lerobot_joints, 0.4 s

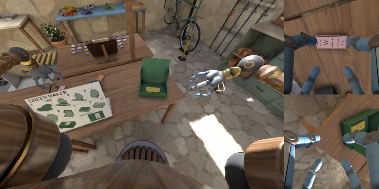R joints 84 83 -91 120 104 -70 2, 566 -333 1000, 12 48 -87, 84 42 35, 80, tips 0 -50 179, 50 0 179, 0 50 179, -49 0 179. L joints 81 87 -99 65 92 -81 -140, 572 831 907, 0 0 -100, 55 83 0, 97, tips 0 59 179, 59 0 179, 0 -58 178, -58 0 179. Torso joints 305. Base. Camera 106 8 1538, 56 6 -83, 10 -99 0
{"right_j1.pos": 83.8, "right_j2.pos": 83.5, "right_j3.pos": -90.6, "right_j4.pos": 119.8, "right_j5.pos": 103.9, "right_j6.pos": -69.9, "right_j7.pos": 2.1, "right_grip.pos": 41, "right_thumb_x.pos": 0.0, "right_thumb_y.pos": -49.9, "right_thumb_z.pos": 178.9, "right_index_x.pos": 49.7, "right_index_y.pos": 0.1, "right_index_z.pos": 179.2, "right_middle_x.pos": -0.1, "right_middle_y.pos": 49.7, "right_middle_z.pos": 178.9, "right_ring_x.pos": -49.3, "right_ring_y.pos": -0.2, "right_ring_z.pos": 178.6, "left_j1.pos": 81.2, "left_j2.pos": 87.4, "left_j3.pos": -98.9, "left_j4.pos": 64.8, "left_j5.pos": 91.6, "left_j6.pos": -80.7, "left_j7.pos": -139.9, "left_grip.pos": 50, "left_thumb_x.pos": 0.0, "left_thumb_y.pos": 58.5, "left_thumb_z.pos": 179.2, "left_index_x.pos": 59.0, "left_index_y.pos": 0.2, "left_index_z.pos": 179.2, "left_middle_x.pos": -0.3, "left_middle_y.pos": -58.3, "left_middle_z.pos": 178.4, "left_ring_x.pos": -58.4, "left_ring_y.pos": 0.4, "left_ring_z.pos": 178.5, "t1.pos": 304.7, "forward.pos": 0.0, "left.pos": 0.0, "turn_left.pos": 0.0}

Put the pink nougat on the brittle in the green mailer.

{"right_j1.pos": 83.9, "right_j2.pos": 83.2, "right_j3.pos": -91.0, "right_j4.pos": 119.8, "right_j5.pos": 103.5, "right_j6.pos": -69.7, "right_j7.pos": 2.0, "right_grip.pos": 41, "right_thumb_x.pos": 0.0, "right_thumb_y.pos": -49.4, "right_thumb_z.pos": 178.9, "right_index_x.pos": 49.4, "right_index_y.pos": 0.1, "right_index_z.pos": 179.1, "right_middle_x.pos": -0.1, "right_middle_y.pos": 49.3, "right_middle_z.pos": 178.8, "right_ring_x.pos": -49.1, "right_ring_y.pos": -0.2, "right_ring_z.pos": 178.5, "left_j1.pos": 79.5, "left_j2.pos": 82.5, "left_j3.pos": -100.7, "left_j4.pos": 60.5, "left_j5.pos": 88.8, "left_j6.pos": -77.1, "left_j7.pos": -142.2, "left_grip.pos": 52, "left_thumb_x.pos": 0.0, "left_thumb_y.pos": 60.5, "left_thumb_z.pos": 179.2, "left_index_x.pos": 59.2, "left_index_y.pos": 0.2, "left_index_z.pos": 179.2, "left_middle_x.pos": -0.3, "left_middle_y.pos": -60.3, "left_middle_z.pos": 179.4, "left_ring_x.pos": -60.4, "left_ring_y.pos": 0.4, "left_ring_z.pos": 179.5, "t1.pos": 308.9, "forward.pos": 0.0, "left.pos": -0.1, "turn_left.pos": 0.0}
